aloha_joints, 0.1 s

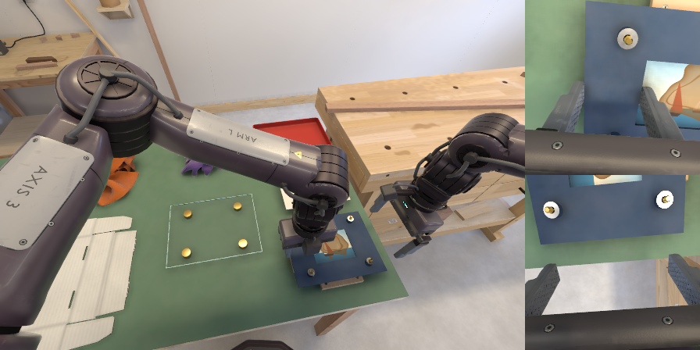R joints 111 66 -125 111 -67 11 -149, 420 -287 63, -4 17 -98, 98 21 0, 110. L joints 98 -4 -112 94 -67 6 20, 376 -82 36, 0 0 -100, 21 -98 0, 56. Torso joints 714. Base. Head 2 50. Camera 133 0 600, 64 2 -77, 4 -100 0
[1.715, -0.071, -1.954, 1.643, -1.168, 0.108, 0.354, 0.51, 1.931, 1.147, -2.179, 1.940, -1.170, 0.185, -2.593, 1.00, 0.714, 0.000, 0.000, 0.000, 0.036, 0.872]

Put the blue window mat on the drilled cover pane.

[1.715, -0.071, -1.953, 1.643, -1.169, 0.109, 0.354, 0.50, 1.931, 1.147, -2.179, 1.941, -1.170, 0.184, -2.593, 1.00, 0.714, 0.000, 0.000, 0.000, 0.036, 0.872]
